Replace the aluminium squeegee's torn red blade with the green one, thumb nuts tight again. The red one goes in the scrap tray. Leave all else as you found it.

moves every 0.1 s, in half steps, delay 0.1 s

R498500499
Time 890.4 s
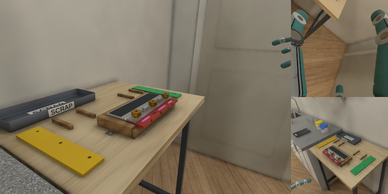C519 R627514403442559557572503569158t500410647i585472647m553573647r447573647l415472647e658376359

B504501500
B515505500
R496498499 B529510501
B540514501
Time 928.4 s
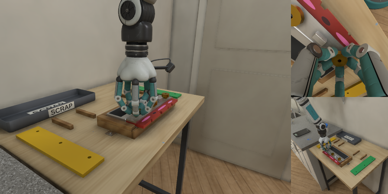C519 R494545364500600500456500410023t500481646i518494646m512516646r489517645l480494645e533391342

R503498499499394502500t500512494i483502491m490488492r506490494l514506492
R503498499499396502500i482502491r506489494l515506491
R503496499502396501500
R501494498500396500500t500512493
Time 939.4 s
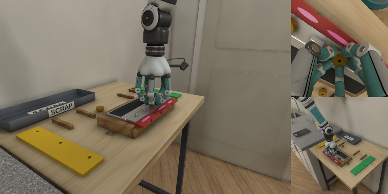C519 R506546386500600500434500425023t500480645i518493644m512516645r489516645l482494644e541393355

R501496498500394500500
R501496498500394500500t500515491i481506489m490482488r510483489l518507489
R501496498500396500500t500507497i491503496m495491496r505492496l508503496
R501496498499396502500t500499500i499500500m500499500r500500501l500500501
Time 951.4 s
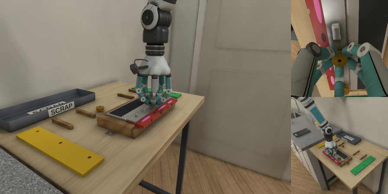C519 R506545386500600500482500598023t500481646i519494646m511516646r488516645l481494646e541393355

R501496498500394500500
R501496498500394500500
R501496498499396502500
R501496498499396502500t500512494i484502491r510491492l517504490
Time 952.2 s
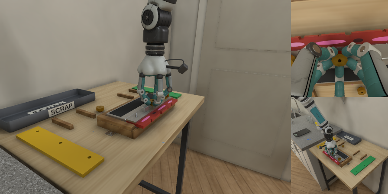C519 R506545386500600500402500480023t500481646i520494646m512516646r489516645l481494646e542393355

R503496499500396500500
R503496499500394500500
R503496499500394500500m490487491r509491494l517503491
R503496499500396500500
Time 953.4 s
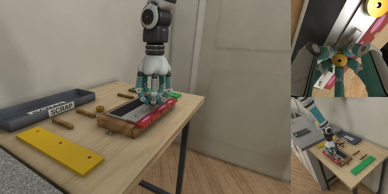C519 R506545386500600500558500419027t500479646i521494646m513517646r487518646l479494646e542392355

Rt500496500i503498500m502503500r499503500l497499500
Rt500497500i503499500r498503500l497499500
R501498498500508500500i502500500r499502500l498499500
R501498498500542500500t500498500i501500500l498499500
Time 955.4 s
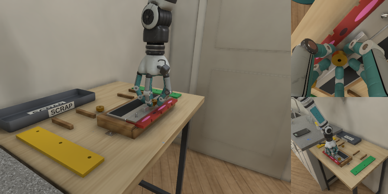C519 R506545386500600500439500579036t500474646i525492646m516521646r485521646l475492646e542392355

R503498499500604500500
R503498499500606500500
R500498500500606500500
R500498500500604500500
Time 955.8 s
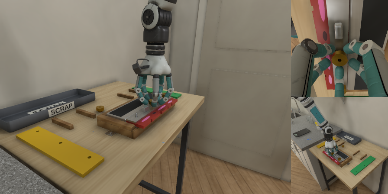C519 R507545386500600500504500600036t500474646i525492646m516521646r485521646l475492646e542392355

R501498498500604500500
R503498499500604500500
R503498499500604500500
R501498498500606500500
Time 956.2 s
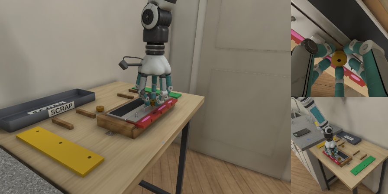C519 R506545386500600500574500567036t500474646i525492646m516521646r485521646l475492646e542392355

R501498498500606500500
R503498499500604500500
R503498499501604498500t500503500i496501500m498498500r502498500l503501500
R501498498501604498500t500504500i496502500m497497500r502497500l504501500
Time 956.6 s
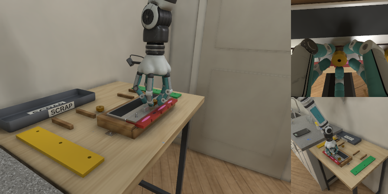C519 R507545386500600500599500484036t500474646i524492647m515521646r485521646l475492646e542392355

R501498498502578501500i496502500
R503498499502536501500t500504500i496501500m498497500r502497500l504501500
R503498499500482500500t500500501i499500500m500499500r500500501l501500500
R501500498500432500500t500503499i494502498m497496498r503496498l505502498
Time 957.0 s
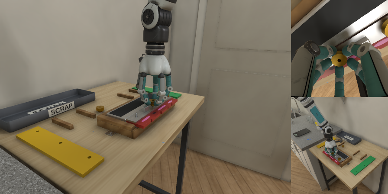C519 R506545386500600500588500453028t500478646i520494647m513518646r487518646l479493647e542392355

R501500498500404500500t500506497i490503495m494492495r506492495l510504495
R503498499500394500500t500510495i485504492m491488493r509488492l515505492
R503498499500394500500t500510494i483505490m491487491r510487491l517506490
R503496499500396500500t500509495m491488492
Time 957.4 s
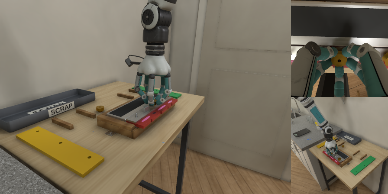C519 R506545386500600500595500532023t500481645i519495646m511515645r488516645l481492646e542392355

R501496498500396500500i484504491
R503496499500394500500l516507491
R503496499500394500500r510489492
R503496499500396500500
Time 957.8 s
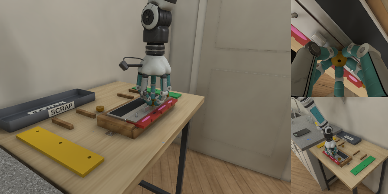C519 R506545386500600500552500585023t500481645i519495646m511515645r488516645l481493646e542392355

R501496498500396500500
R501496498500394500500
R502496501498394499500
R502496501498396499500
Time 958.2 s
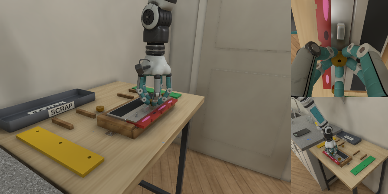C519 R506545386500600500466500594023t500481645i519495646m511515645r488516645l481493646e542392355

R500496500500396500500
R501496498502394501500
R502496501500394500500
R502496501500396500500
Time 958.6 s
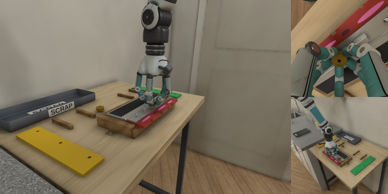C519 R507545386500600500414500550023t500481645i519495646m511515645r488516645l481493646e542392355

R500496500499396502500
R500496500500394500500
R500496500500394500500
R500496500500396500500
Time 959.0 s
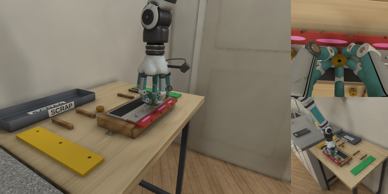C519 R506545386500600500404500473023t500481645i519495646m512515645r488516645l481493646e542392355

R503496499500396500500
R503496499500394500500i483503491
R503496499499394502500
R501496498499396502500
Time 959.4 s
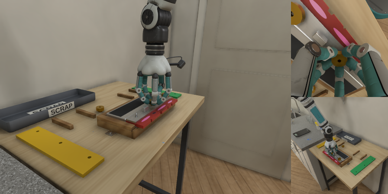C519 R506545386500600500452500412023t500481645i519495646m512515645r488516645l481493646e542392355

R501496498502396501500
R501496498502394501500t500505498i490502495m494493496r506493496l510504495
R501496498500396500500t500501499i498500499m499499499r501499499l502501499
R503496499500408500500t500499500i501500500m500501500r500501500l499500500
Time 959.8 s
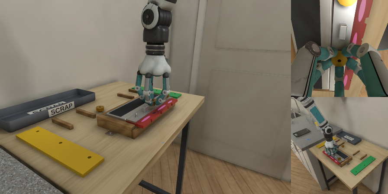C519 R506545386500600500537500407024t500480645i519494646m512516645r488516645l480493646e542392355

R503498499500448500500r500501500
R501498498500484500500t500499500m500500499r500500499l499500500
Ri500499500m501500500r500501500
Rt500498500i502499500m502501500r499502500l498499500
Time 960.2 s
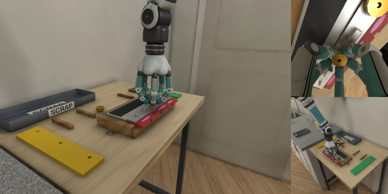C519 R506545386500600500558500419027t500479645i521495646m513517645r487517645l479492646e542392355

R503498499500514500500r499502500
R503498499500552500500i501499499r499501500
R503498499500586500500t500499500i502498500m501502500r499501500l498500500
R501498498500600500500t500498501i502498500m501502501r499501501
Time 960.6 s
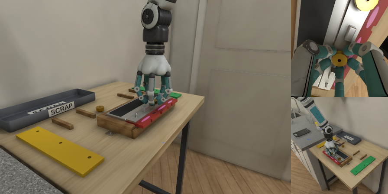C519 R506545386500600500526500403031t500477645i523493646m514518645r486519645l477492646e542392355

R501498498500604500500t500497501m501503501r499502501l498500500
R501498498500606500500
R503498499500606500500i501500500
R503498499500604500500
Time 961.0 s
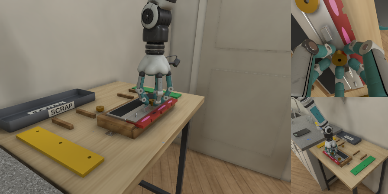C519 R506545386500600500449500414035t500474646i524492646m515521646r485521646l475492646e542392355

R503500499500604500500
R501500498500604500500
R501498498500604500500
R501498498500604500500
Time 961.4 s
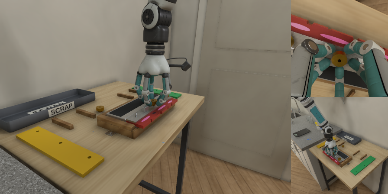C519 R506545386500600500403500476036t500474646i525492646m515521646r485521646l475491646e542392355

R503498499500606500500
R503498499500606500500
R502498501500604500500
R500498500500604500500
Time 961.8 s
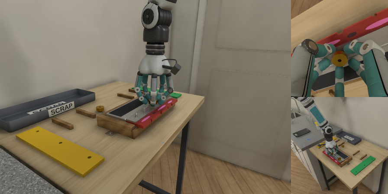C519 R506545386500600500410500544036t500474646i525492646m515521646r485521646l475491646e542392355

R501498498500604500500
R503498499500604500500
R503498499500606500500
R501498498500606500500
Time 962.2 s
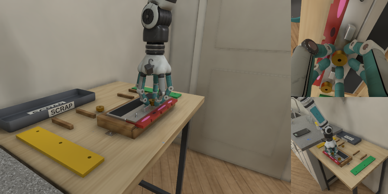C519 R506545386500600500478500598036t500474646i525492646m515521646r485521646l475491646e542392355

R501498498500604500500
R503498499500604500500
R503498499500604500500
R501498498500604500500
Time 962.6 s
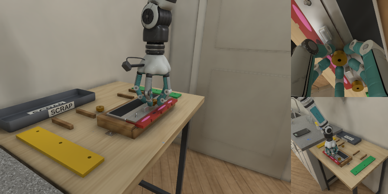C519 R506545386500600500546500589036t500474646i525492646m515521646r485521646l475491646e542392355

R501500498500606500500
R503500499500606500500
R503498499501604498500
R503498499501604498500t500501500i499500500m500499500r500499500
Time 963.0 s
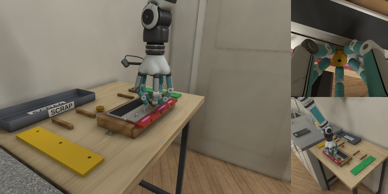C519 R507545386500600500598500520036t500474646i525492646m515521646r485521646l475491646e542392355

R501498498502604501500t500505500i496501500m498496500r502497500l504502500
R501498498502602501500
R501498498500570500500t500505500i496501500m497496500r503496500
Ri496501500l504501500
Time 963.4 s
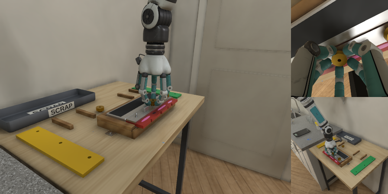C519 R506545386500600500590500456029t500478647i522493646m514518646r486518646l478493646e542392355

R503498499500472500500t500504498i495501497m496496497r503496497l505501497
R503498499500424500500t500508495i489503494m492490493r507491494l511503494
R503498499500400500500t500512493i485505491m490485490r510487491l515506491
R501496498500394500500m491486491
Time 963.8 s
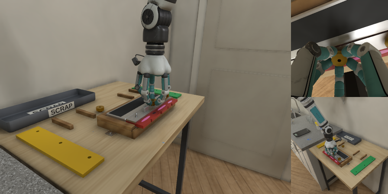C519 R506545386500600500599500486024t500480646i519494645m512517646r488516645l481493645e542392355

R501496498500394500500r509489492
R503496499499396502500l513507492
R503496499499396502500i487503493
R501496498500396500500
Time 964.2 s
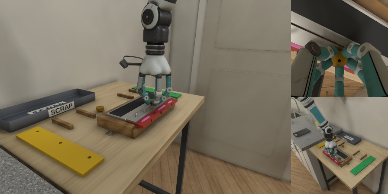C519 R506545386500600500579500561023t500480645i519494645m512516645r489515645l481493645e542392355

R501496498500394500500
R503496499500394500500
R503496499500396500500
R501496498500396500500
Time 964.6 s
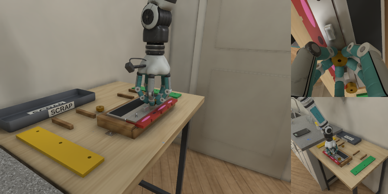C519 R506545386500600500502500600023t500480645i519494645m512516645r489516645l481493645e542392355

R501496498500394500500
R501496498500394500500
R501496498500396500500
R503498499500396500500m492486491r507489493l512507493
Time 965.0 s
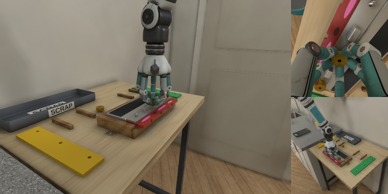C519 R506545386500600500437500578023t500480645i519494645m512516645r489516645l481493645e542392354

R503498499500394500500
R503498499500394500500
R501498498500396500500
R501498498500396500500
